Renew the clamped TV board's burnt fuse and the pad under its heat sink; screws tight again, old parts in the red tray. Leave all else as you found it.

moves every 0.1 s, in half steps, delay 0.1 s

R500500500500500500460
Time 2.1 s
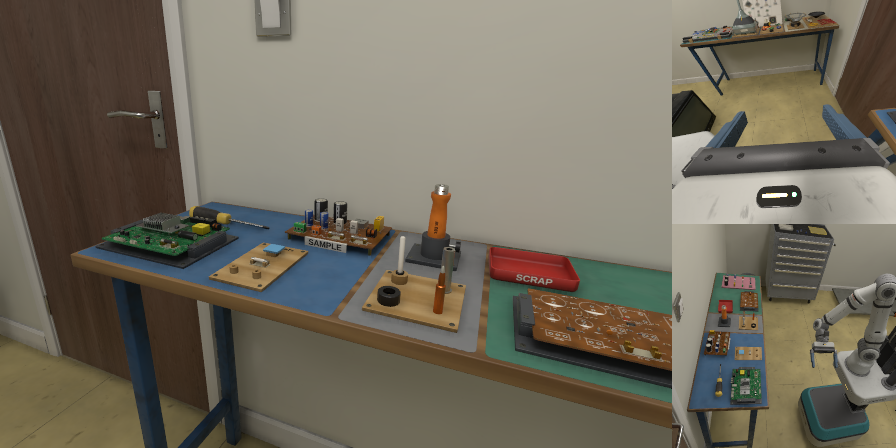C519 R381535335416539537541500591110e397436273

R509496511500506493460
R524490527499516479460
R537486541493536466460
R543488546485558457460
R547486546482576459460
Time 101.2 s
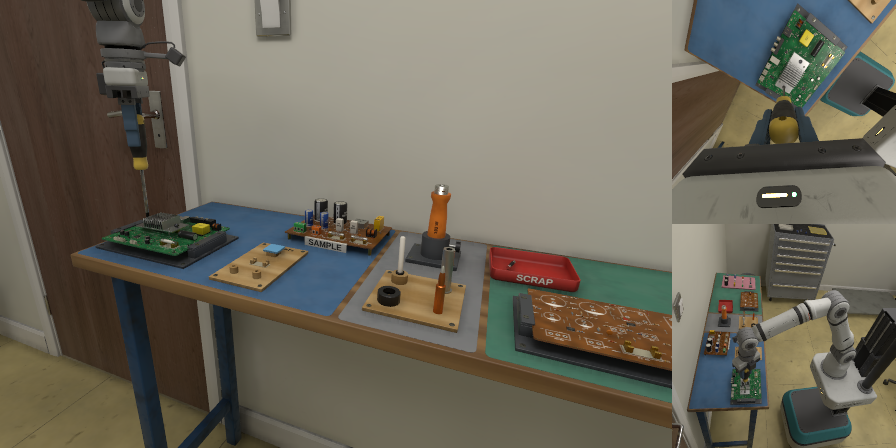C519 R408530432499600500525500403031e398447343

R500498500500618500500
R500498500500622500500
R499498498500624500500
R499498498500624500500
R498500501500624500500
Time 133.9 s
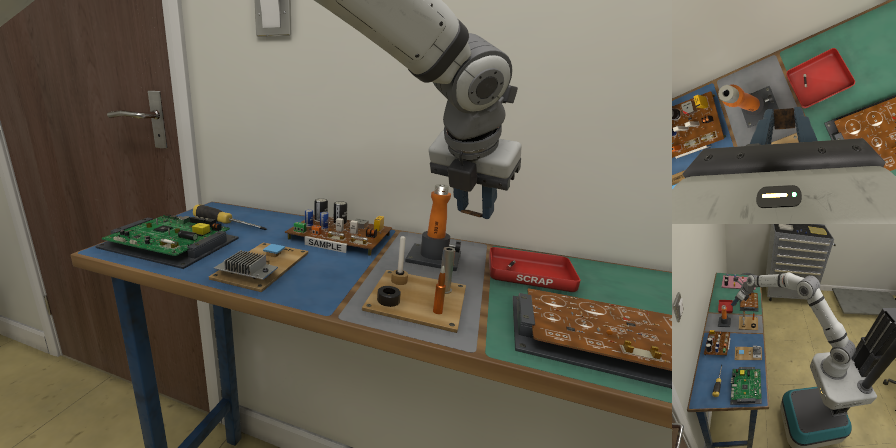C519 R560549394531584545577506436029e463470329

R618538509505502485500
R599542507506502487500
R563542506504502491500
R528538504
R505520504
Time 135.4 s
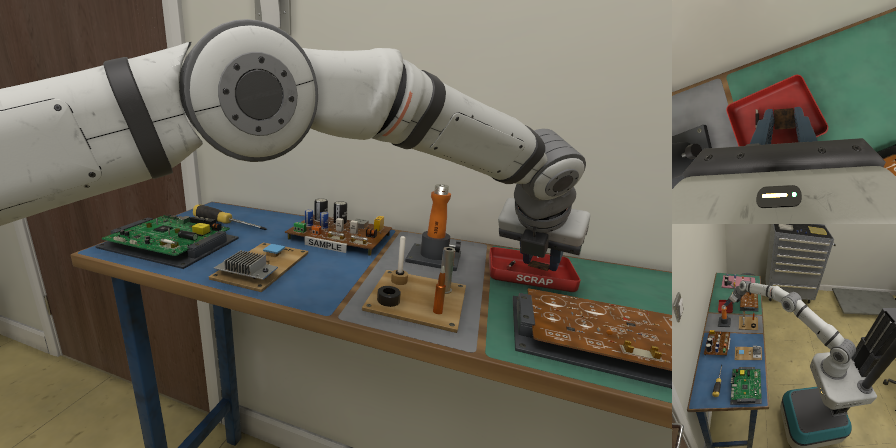C519 R588572396539579547577500437029e482505333

R502510499
hold
hold
R498500501500500500512
hold
hold
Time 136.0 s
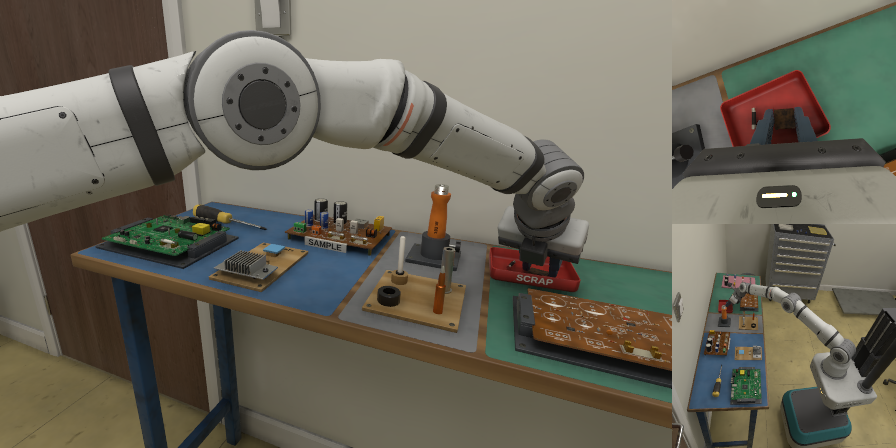C519 R589575396539579547577500436029e482507334

hold
R502486499
R500462500
R497432499502500499500
R492408498505498497500
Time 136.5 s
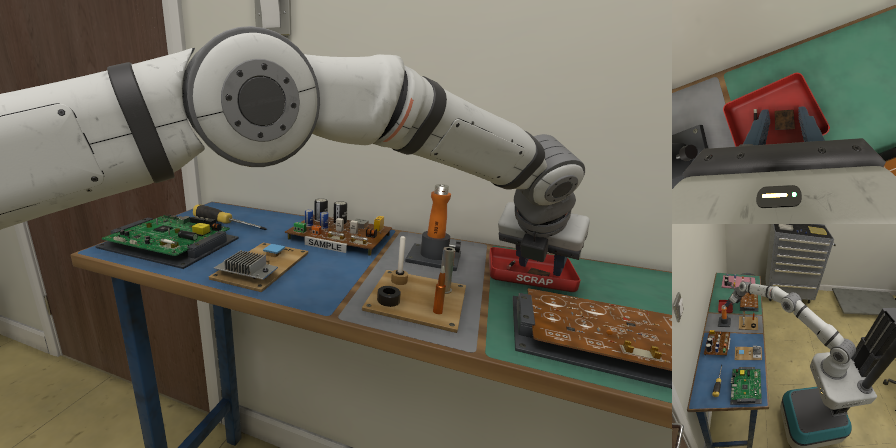C519 R589572396539579547577500436041e482505333

R470408493506496499500
R431422484506494506500
R396446480509490511500
R376462476515488512500
R371476474520490509500
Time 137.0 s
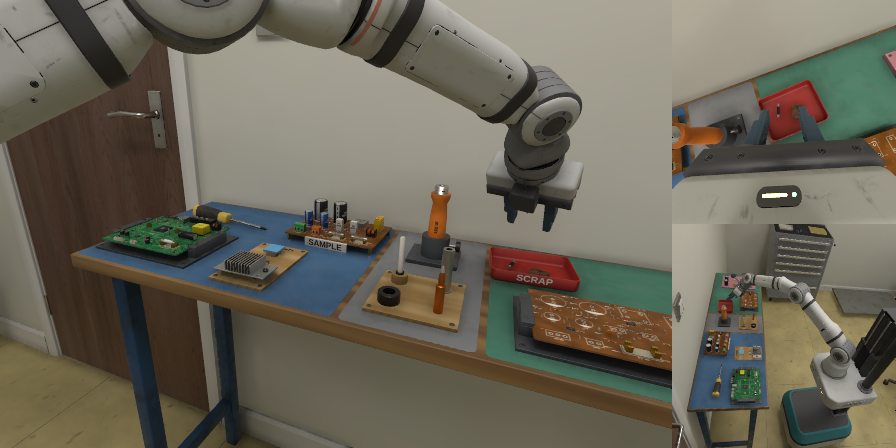C519 R576552394535577553580505440041e473482329

R368480474522494505500
R368486474520498502500
R370488477518500498500
R368494485513502494500
R368500495508502490500
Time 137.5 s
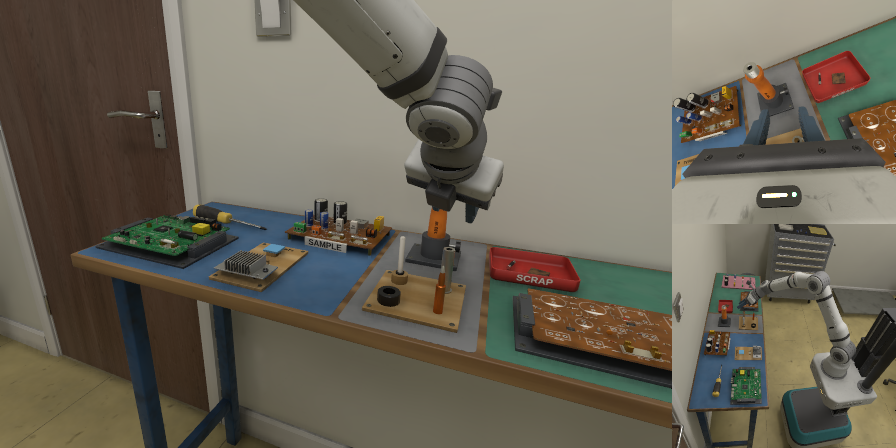C519 R543547388531567567582517445041e452457319

R369510509503500489500
R373520523498498489500
R377530537494494490500
R381538548489492490500
R384542556488488491500
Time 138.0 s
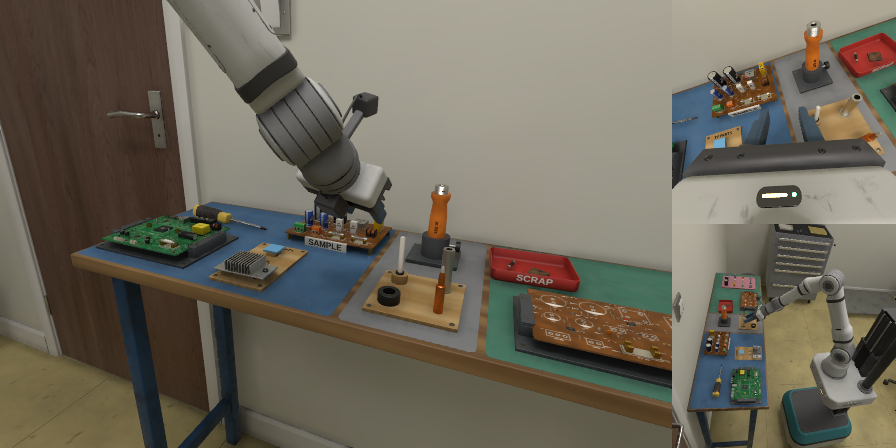C519 R510550391537563569584510446041e433445319

R386544559486484492500
R389542557486482497500
R398540552488482500500
R420534543492484503500
R445528529495488503500
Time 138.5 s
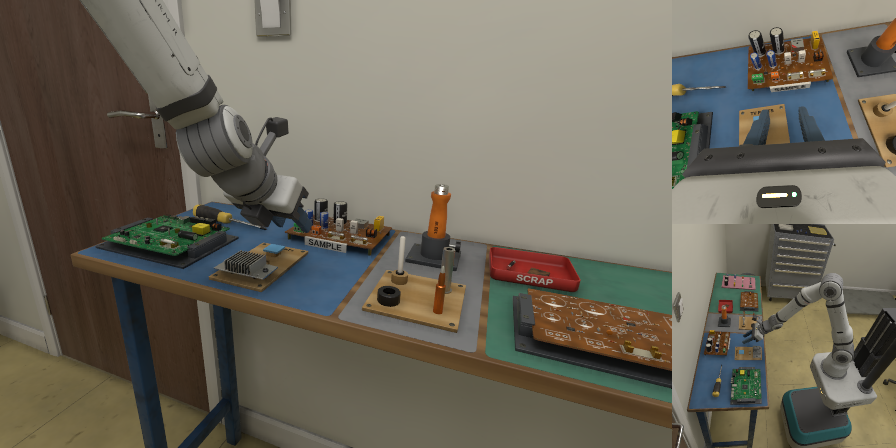C519 R481560405531569566590500457041e425445328

R470518516497492502500
R487510506
hold
hold
hold
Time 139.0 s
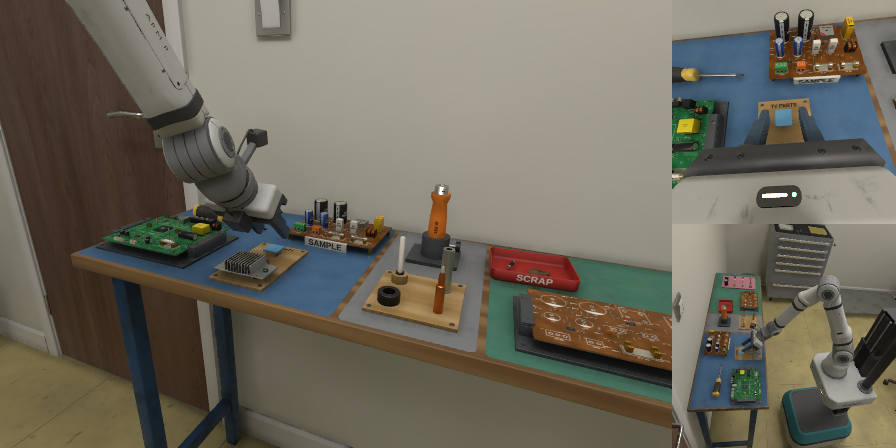C519 R474565410527571565593500462041e424446332

R501514506498502501500
R504530514497504502500
R503538517495508503500
R503536512495508503500
R501528506496506500500
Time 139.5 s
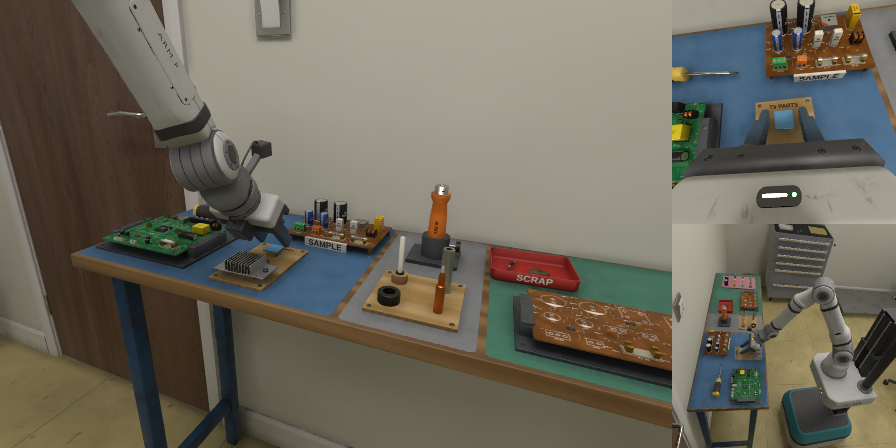C519 R474570412528573563591501459041e426449336

R501522502
R500512500498500501500
hold
hold
R500500500500500500497
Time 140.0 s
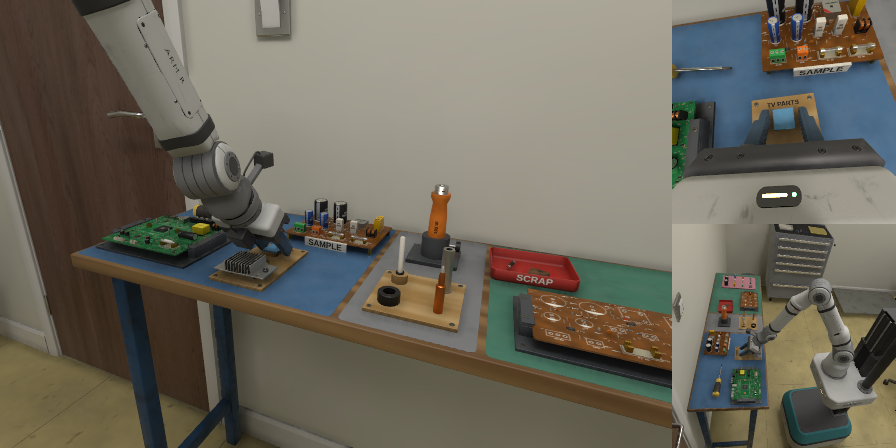C519 R474574413528574561591500458041e428451339

hold
hold
R500500500500500500497
hold
R500500500500500500497
hold
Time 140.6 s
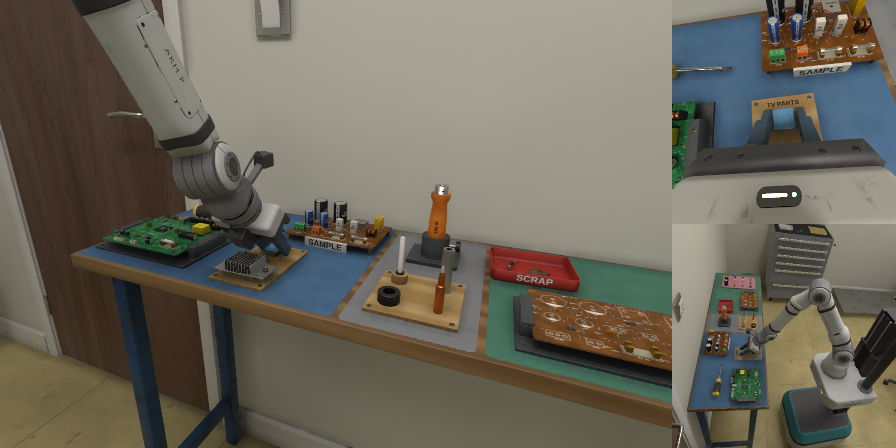C519 R474574412528574561591500458035e428451339

R500498500500500500497
hold
R500500500500500500497
R500500500
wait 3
R500484500
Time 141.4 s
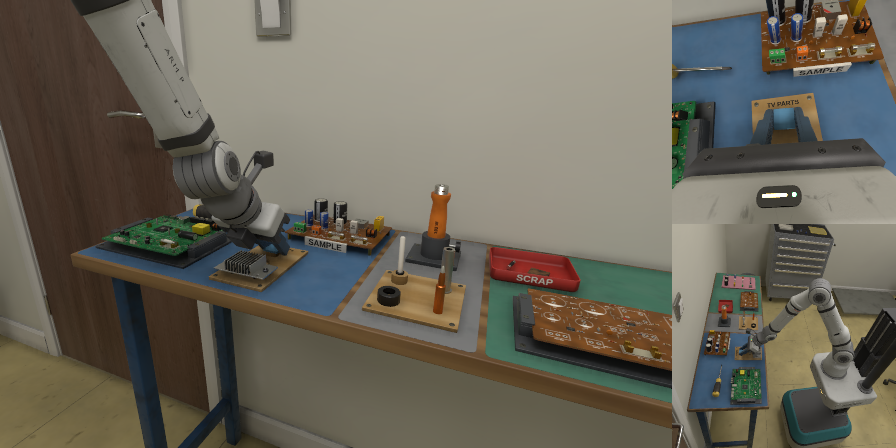C519 R474574413528574561591500458029e428451339

R498466501
R492446503503500498500
R481440507505500497500
R447446517501498502500
R411460527495494508500
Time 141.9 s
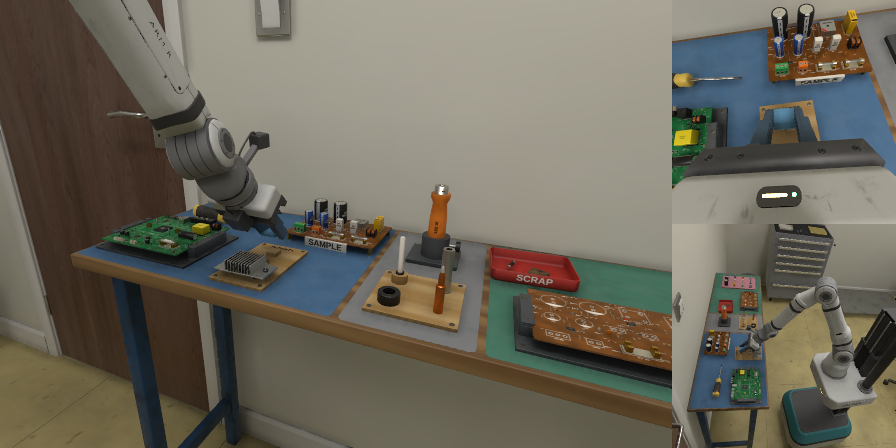C519 R473565413529573562591500458029e423447334

R386474533490496511500
R378484536487498510500
R376490535485500510500
R376494535484500508500
R376498535486500504500
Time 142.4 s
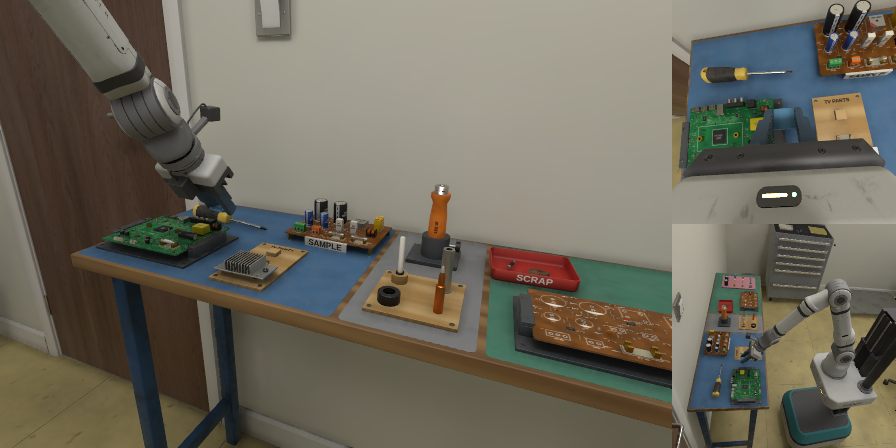C519 R446558421522580556591503459029e409442331

R379504533488498503500
R396518530489496502500
R419528522491494501500
R454536512494494501500
R480534505
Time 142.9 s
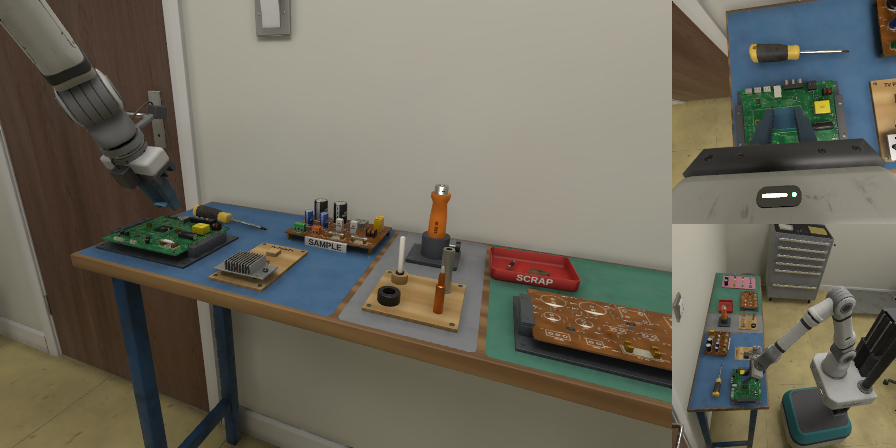C519 R419560429520586547592500461029e399444337

R497522499498500501500
hold
hold
hold
R503510501
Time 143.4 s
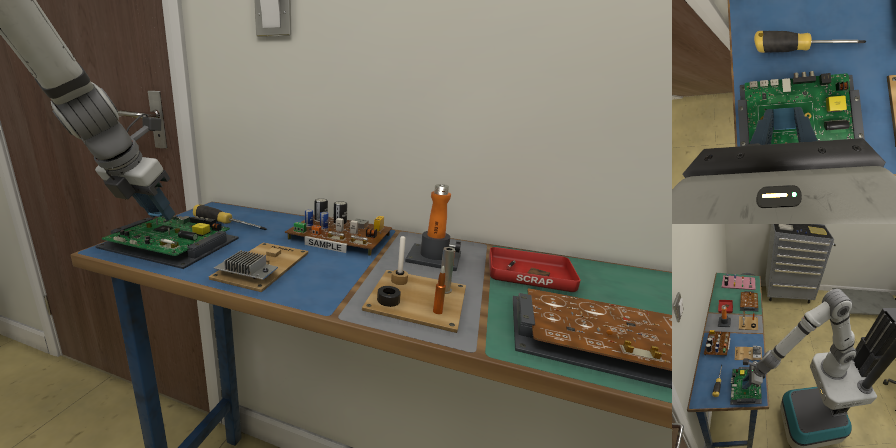C519 R416565430519587546592500462029e398445341

R504520502
R503524501
R501520502
R500514500
R500510500
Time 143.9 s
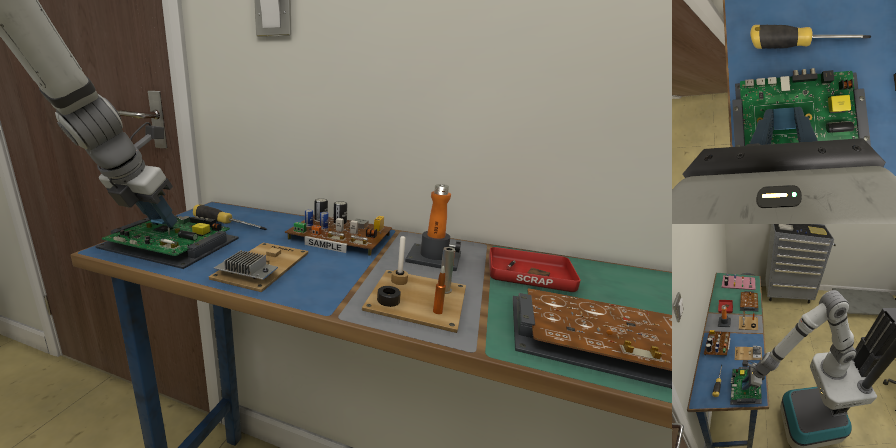C519 R417569430519587546592500462029e399447344

hold
hold
hold
R500500500500500500511
hold
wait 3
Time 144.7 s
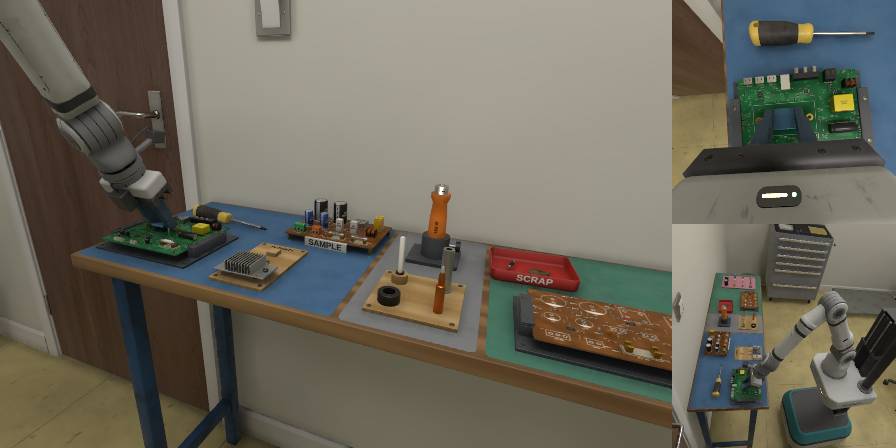C519 R417570430519587546592500462029e399448345

hold
R500486500503500501500
R500464500504498500500
R515452486504500500518
R538460462504502500500
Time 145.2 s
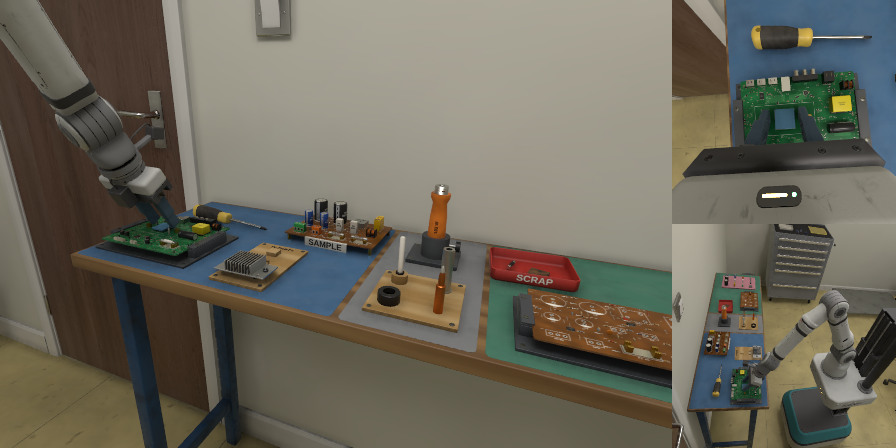C519 R417567430519586547593501462040e399446343

R565474438506500501500
R583482418507492500500
R591486408509488499500
R594490406512490497500
R597492406513494494500
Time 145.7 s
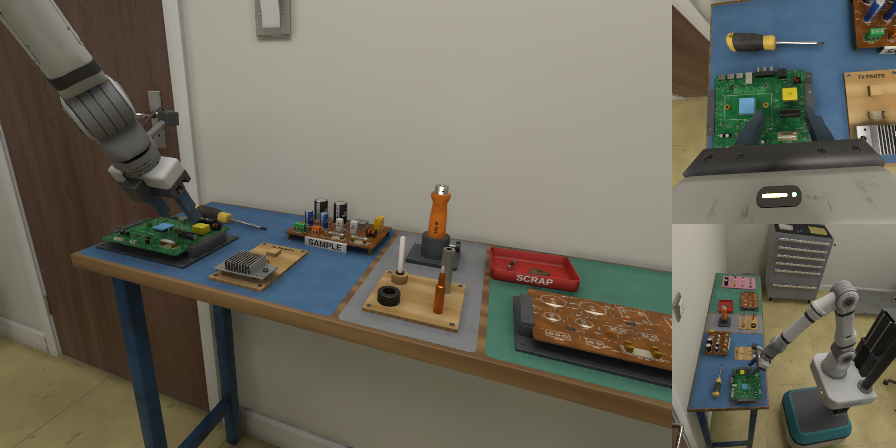C519 R433560414517583553594503466058e404440327

R599492405515496490500
R595492410513500490500
R587494417511508491500
R571498432506512494500
R550502452501512497500
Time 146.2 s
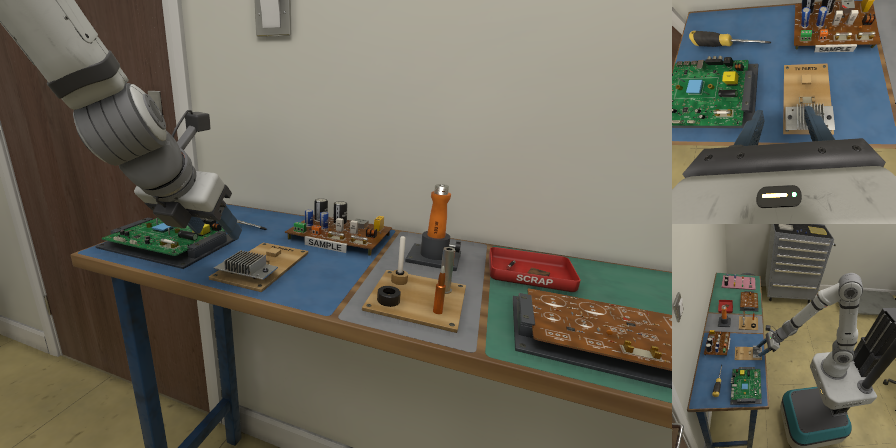C519 R456559391521575563595501468058e411437315

R528504473498510501500
hold
hold
hold
hold
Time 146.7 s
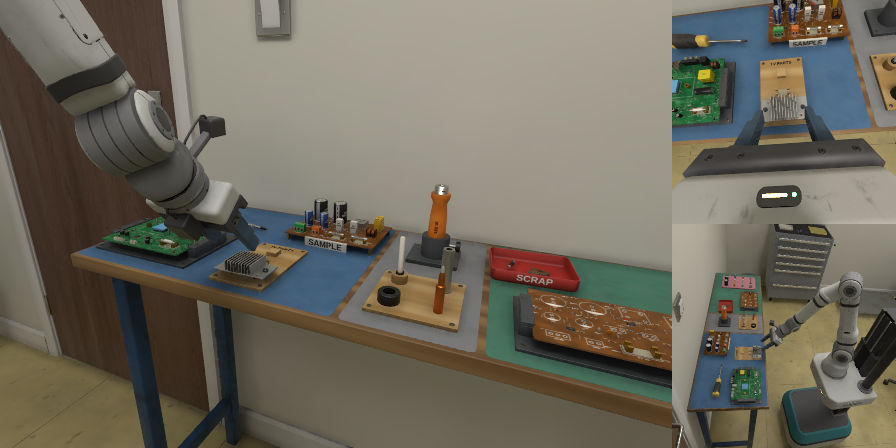C519 R463559384525574562592501462058e412437313

R504518510
R506536517
R508546524
R507540522501500497500
R505532516
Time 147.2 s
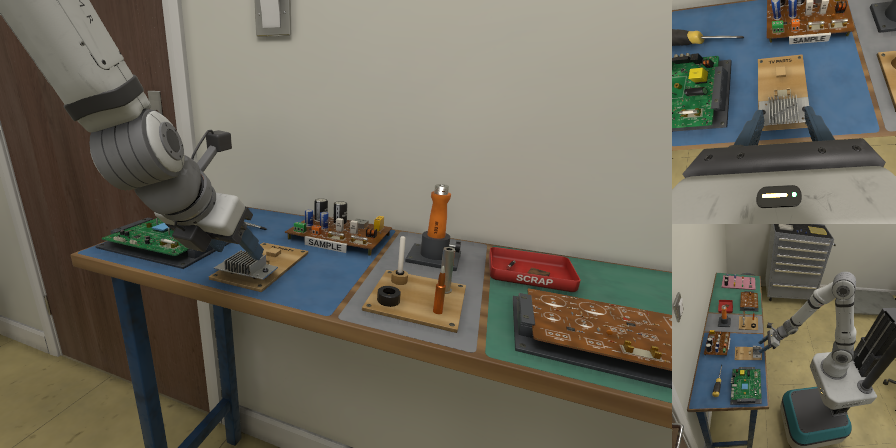C519 R464565387525575562592501462058e418440319

R505522511500502500500
R501510506
hold
hold
R500500500500500500492
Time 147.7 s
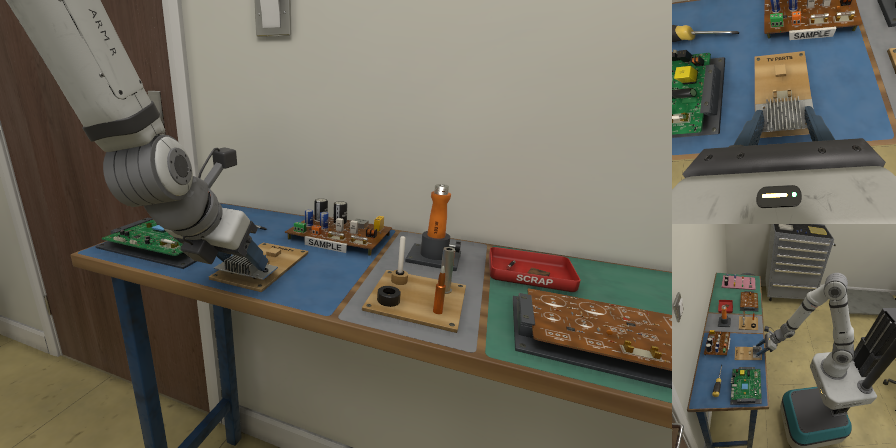C519 R465570390526574562592500461058e422443324

hold
hold
hold
R499500498500500500492
hold
hold
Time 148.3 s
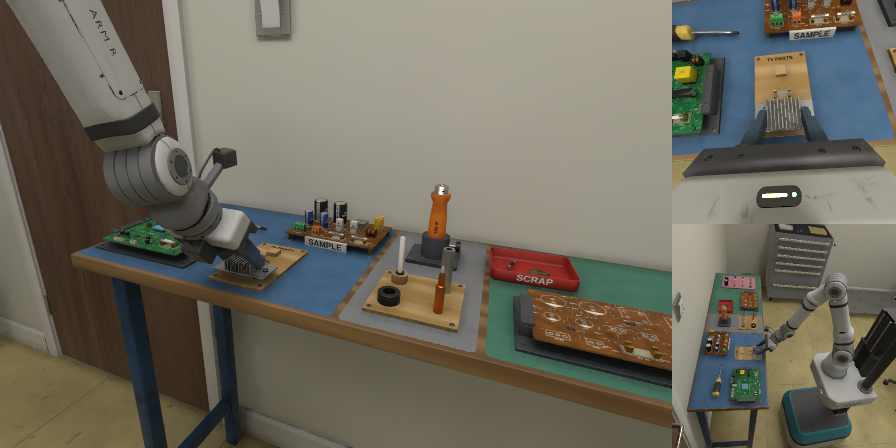C519 R465570390526574562592500461047e422443325

hold
R500500500500500500492
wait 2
R500488500
R500474500
R498456504503498498500
R491448508507498496500
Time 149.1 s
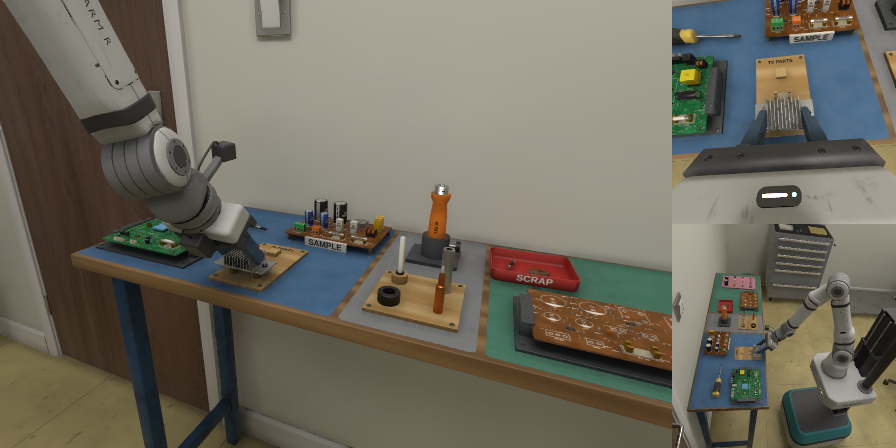C519 R465567389526574562592500461047e420441323

R472448522504496500500
R452452537503492505500
R441460546498492508500
R438468544493496511500
R438472544491500508500
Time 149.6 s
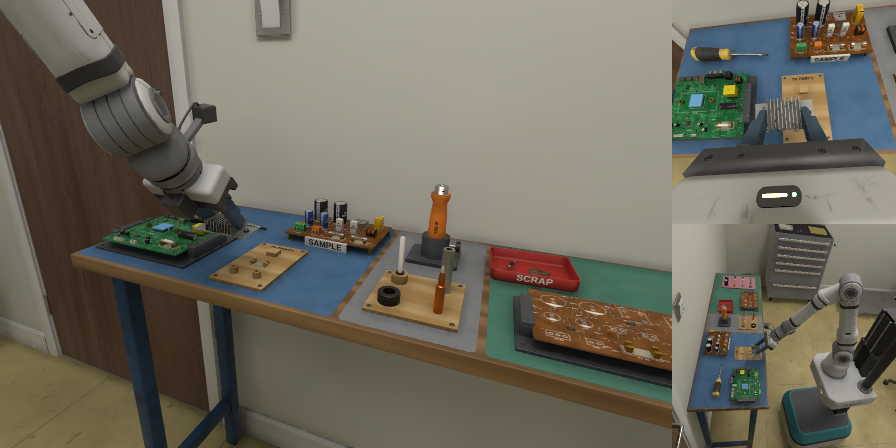C519 R455555397521574564594503466047e410437316

R439478545492502505500
R439484545492502503500
R440490544493504500500
R453496534496504498500
R468500525496504498500
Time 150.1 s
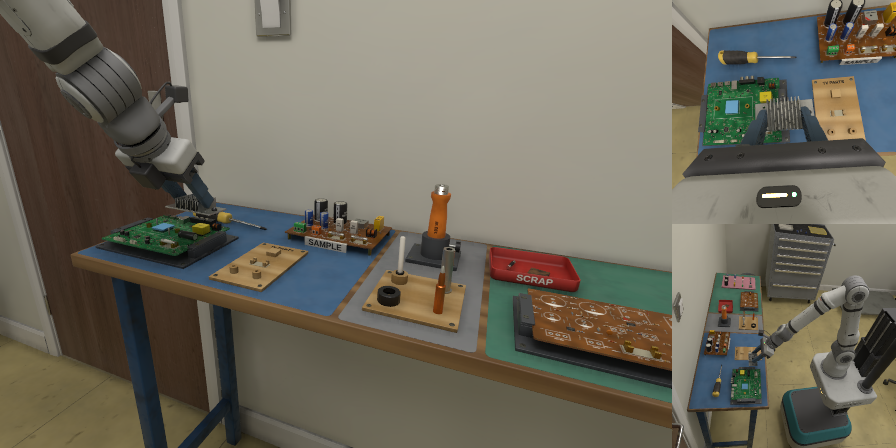C519 R440551409521579558593502463047e403437316

R478502518499502498500
R478504518501502497500
R477504519502502496500e495504515
R466510526505504497500
R452516540507506496500
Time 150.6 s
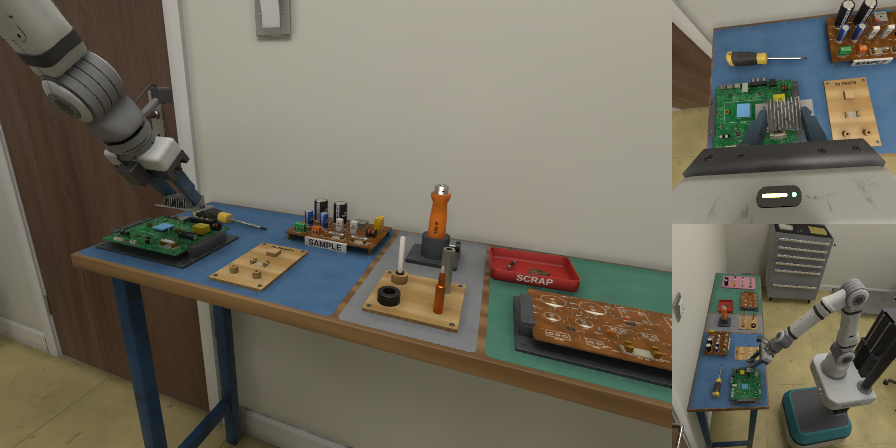C519 R434551413524579557592500461047e401438318

R435530555510504496500
R433528556512502497500
R445526544509498499500
R452524537506496501500
R465522527501494502500
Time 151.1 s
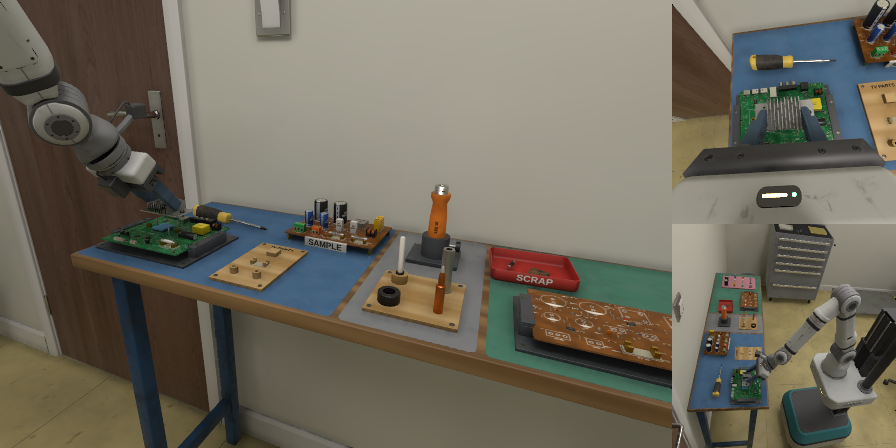C519 R420558425527574562592500460047e398441331

R478518514
R492512505
hold
R500500500
hold
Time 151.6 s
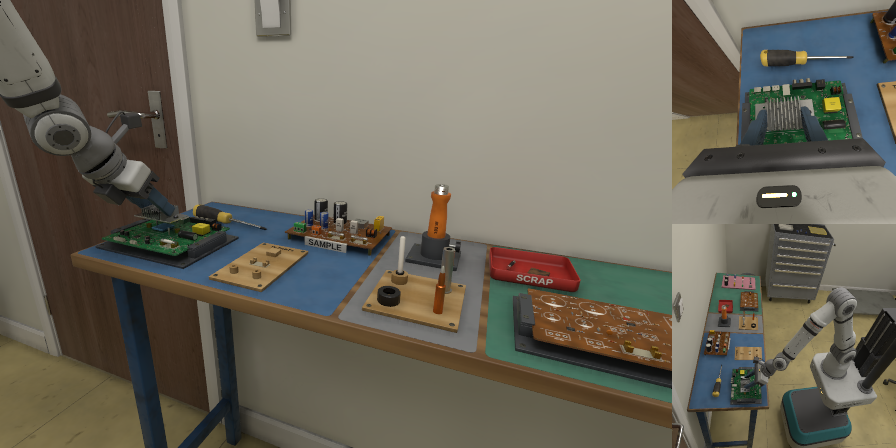C519 R416561428525574562592501462047e397443337

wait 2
R500510500
R501520502
R501524502497502499500
R500518500
R499514498
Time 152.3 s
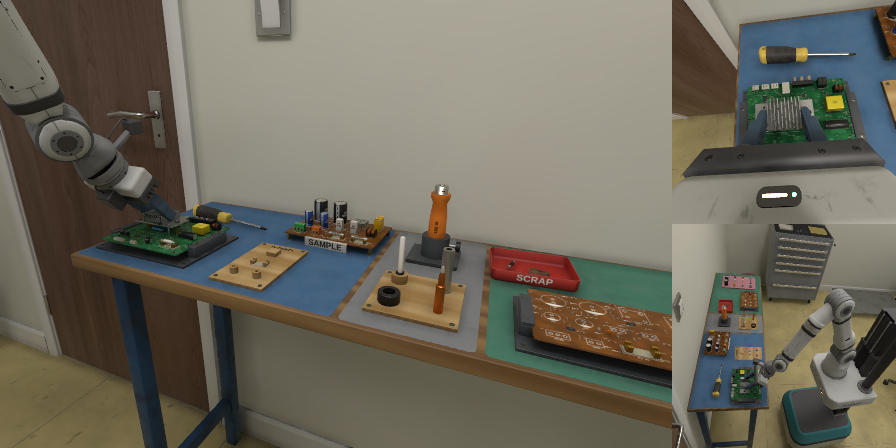C519 R416565429526574562592500461047e397445340

R500510500
R500506500
hold
hold
R500502500500500500511
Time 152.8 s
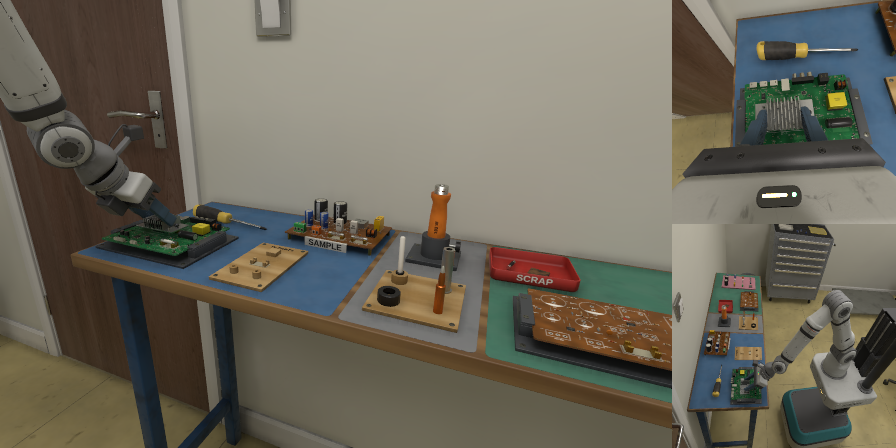C519 R416567429526574561592500461047e397446341

hold
hold
hold
R500496500
R500476500503500501500
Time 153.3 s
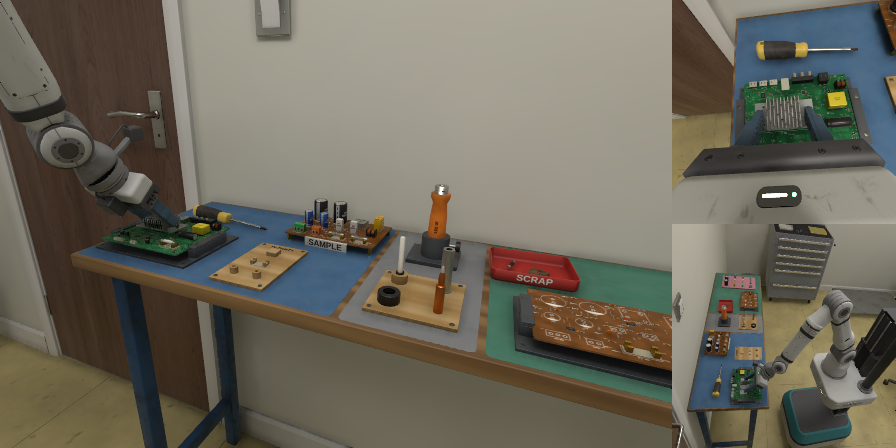C519 R416567428526574561592500461058e397446342

R501456506506504499492
R506454529515516493500
R511470555519534486500
R517486569521554477500
R521492567521572473496
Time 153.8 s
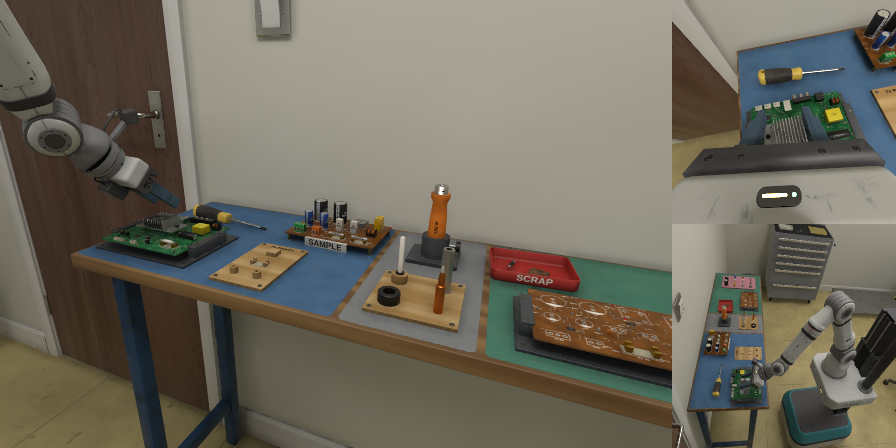C519 R418559436541566563584499446050e394445341

R519496557518582472500
R516500549514588477500
R514502541509590488500
R511506536506590499500
R504508533505588511500
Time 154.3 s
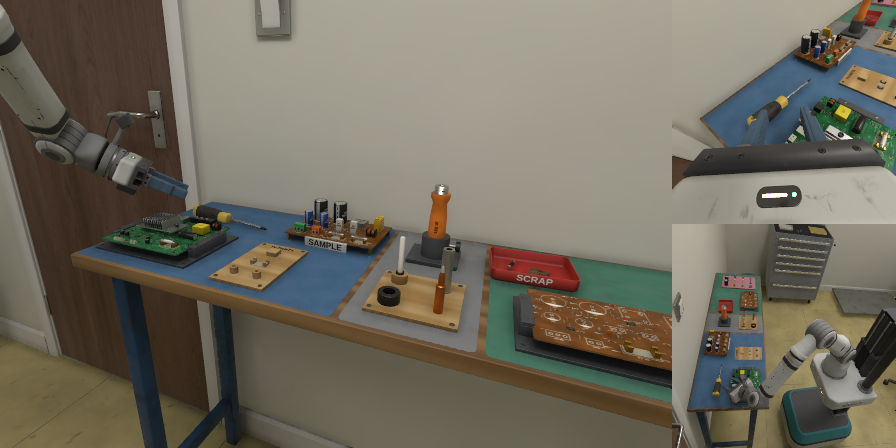C519 R422558449585548520525496403046e382465366

R498510532504582521500
R496510535505570527500
R498512542507558531500
R497512544510542527500
R499510540512524519500
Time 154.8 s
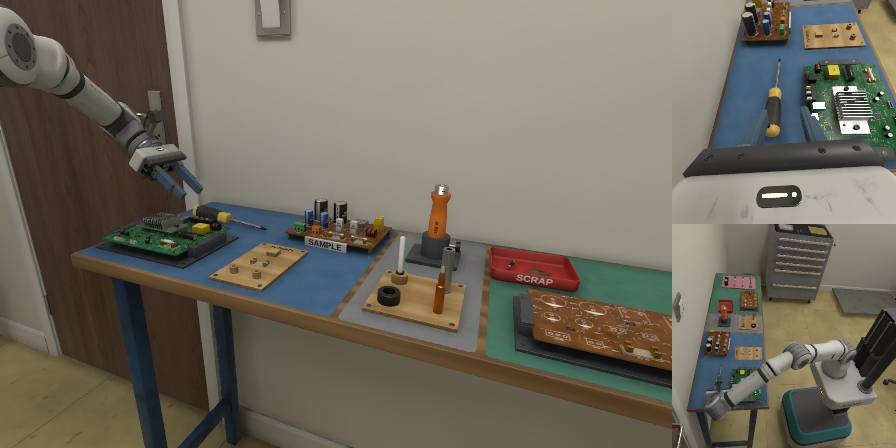C519 R422561459570565471463498407046e385493386

R501506528510510508500
hold
hold
hold
hold
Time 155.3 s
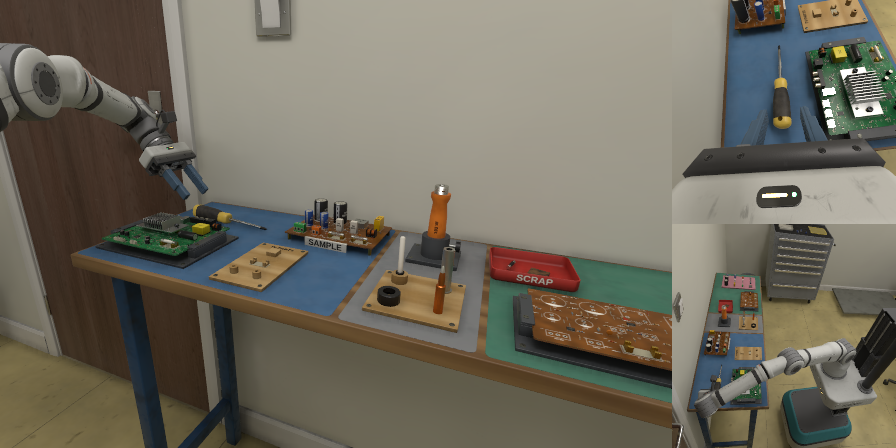C519 R422563463564571469457500410046e388504390

hold
R499498503
hold
hold
hold
R507520500
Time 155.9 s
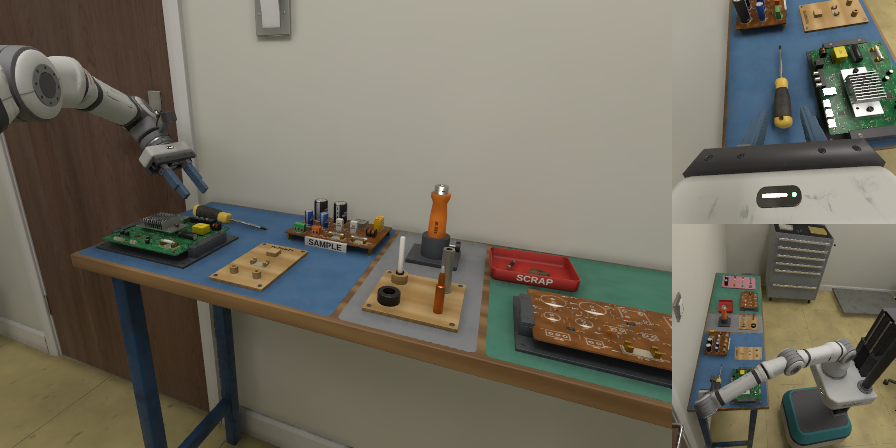C519 R422562464564571469457500410046e388505390

R514540500
R518550498500502500500
R515544498
R511534495
R510526496
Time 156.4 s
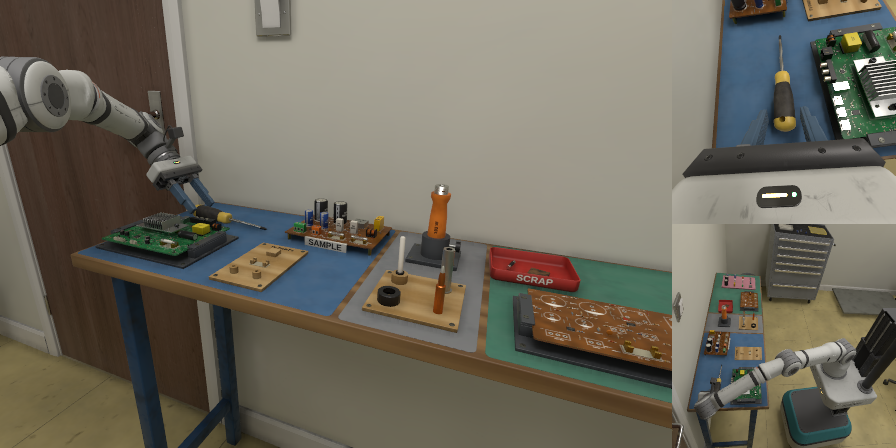C519 R425572464564571469456500410046e390508392

hold
hold
hold
R499500498500500500492
hold
hold
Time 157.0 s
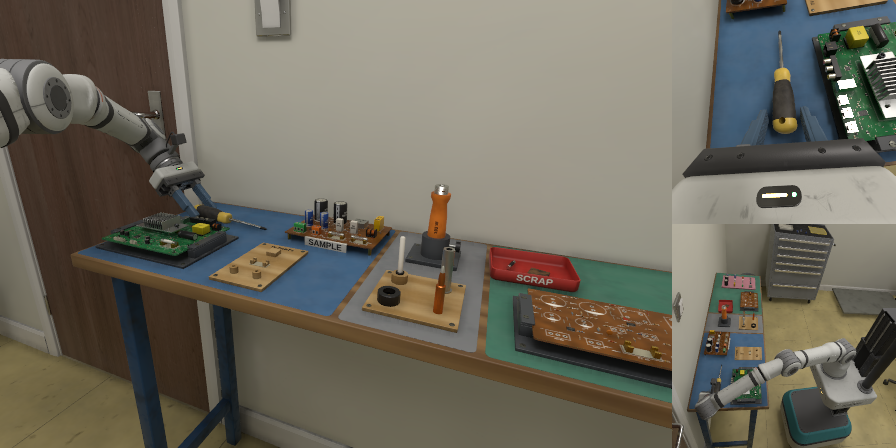C519 R426574463564571469456500410046e390509392

R500498500500500500492
hold
R500498500500500500492
hold
hold
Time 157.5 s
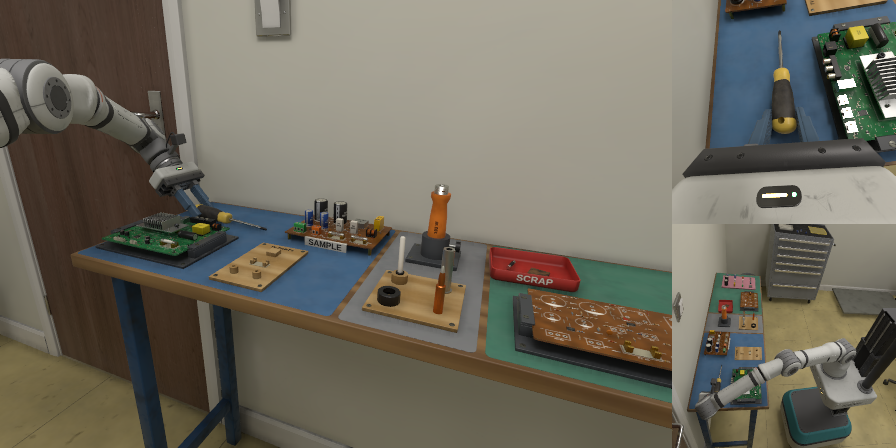C519 R426574463563571469456500410033e390509392

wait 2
R502482499
R502462496
R511436479498502508500
R518418461496502519500
R528406443496502538500
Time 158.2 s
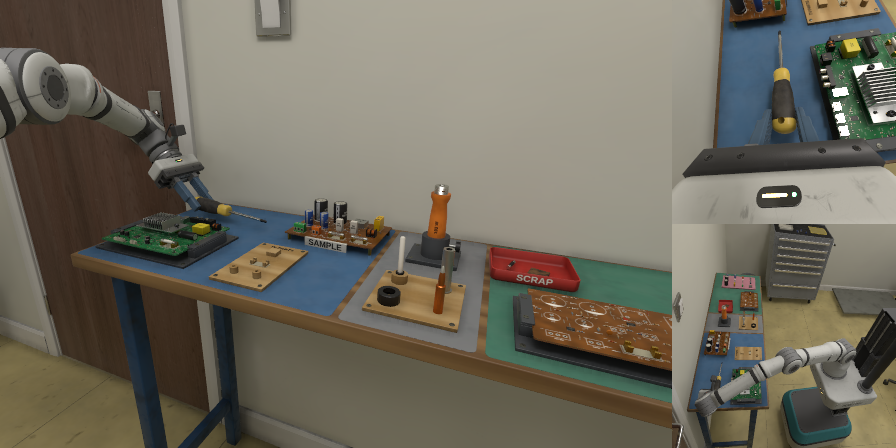C519 R427568462562572468456499410032e391503390

R531408429495500557500
R532412423499496574500
R531416422507494583500
R530418420518496585500
R534420418527498585500
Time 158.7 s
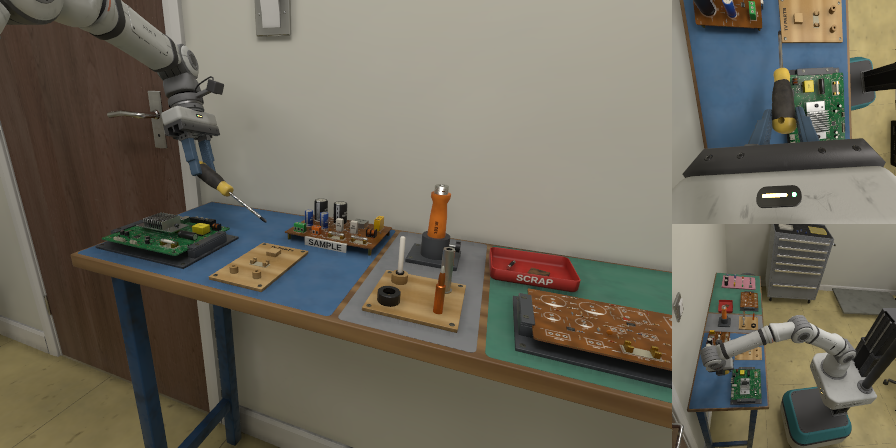C519 R434546444519593469464477409032e406473373

R539424415536500581500
R543430414544506574500
R548440411551514567500
R554450410552522557500
R557466410544528544500
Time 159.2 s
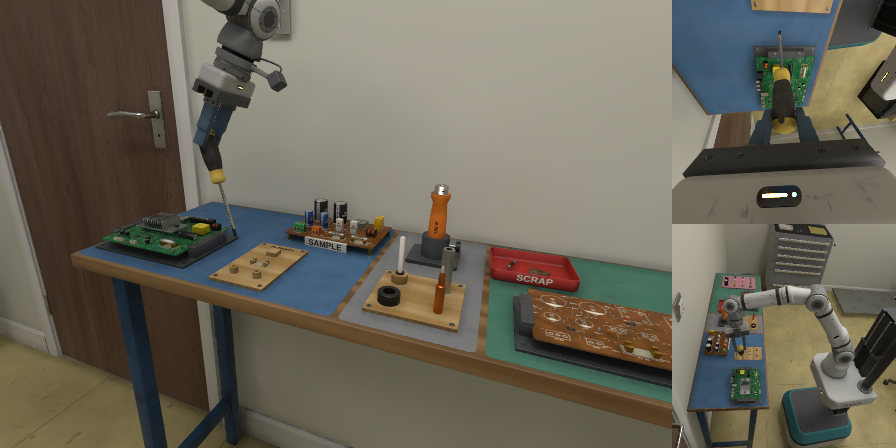C519 R443528423454589503474490404032e423452344

R552486418529528531500
R534516446514520522500
R516540473502510515500
R503548493496502509500
R501542497496500505500
